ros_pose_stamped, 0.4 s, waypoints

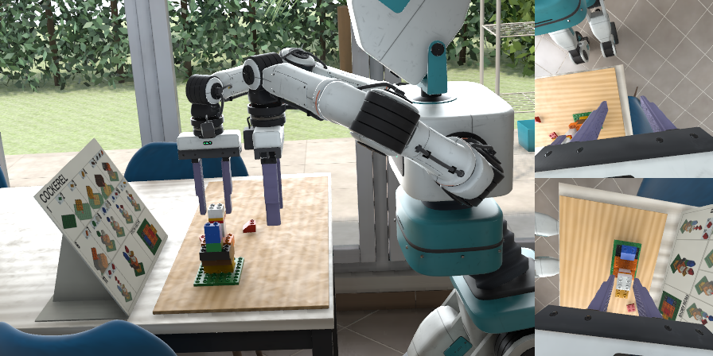R 528 -40 148, 0 0 -100, 100 -7 0, 44. L 400 201 220, 0 0 -100, 7 100 0, 76. Base. Camera 387 1606 733, 1 -95 -30, -100 1 -7
right_pose: {position: {x: 0.5282, y: -0.0398, z: 0.1477}, orientation: {x: 0.732, y: 0.682, z: -0.001, w: 0.001}}
right_gripper: {position: 0.0435}
left_pose: {position: {x: 0.3997, y: 0.2006, z: 0.2197}, orientation: {x: -0.035, y: -0.999, z: 0.000, w: 0.001}}
left_gripper: {position: 0.0759}
base: {forward: 0.0000, left: 0.0000, turn_left: 0.000}

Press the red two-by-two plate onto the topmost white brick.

right_pose: {position: {x: 0.5284, y: -0.0432, z: 0.1716}, orientation: {x: 0.738, y: 0.675, z: -0.001, w: 0.001}}
left_pose: {position: {x: 0.3996, y: 0.2006, z: 0.2196}, orientation: {x: -0.035, y: -0.999, z: 0.000, w: 0.001}}
